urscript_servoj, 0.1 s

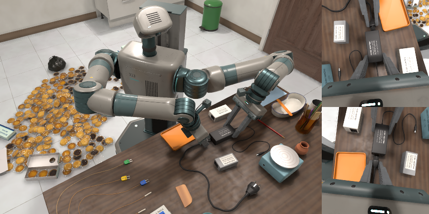R joints 108 -21 -85 83 -58 69 -37, 299 352 18, -32 28 -90, 65 76 0, 22. L joints 84 131 -54 143 -52 85 -22, 199 445 24, 27 -27 -92, -65 -76 3, 50. Torso joints 404. Camera 911 420 805, -66 -28 -70, -38 92 0
servoj([1.8926, -0.3653, -1.4888, 1.4542, -1.0096, 1.2071, -0.6485]) # right
rq_move(212) # right
servoj([1.4695, 2.2864, -0.9493, 2.5041, -0.9046, 1.4774, -0.3832]) # left
rq_move(156) # left
set_torso([0.404])

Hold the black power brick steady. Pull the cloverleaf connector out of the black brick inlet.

servoj([1.9255, -0.3777, -1.4997, 1.4287, -1.0131, 1.2492, -0.6544]) # right
rq_move(255) # right
servoj([1.4648, 2.2839, -0.9464, 2.5045, -0.9060, 1.4794, -0.3787]) # left
rq_move(175) # left
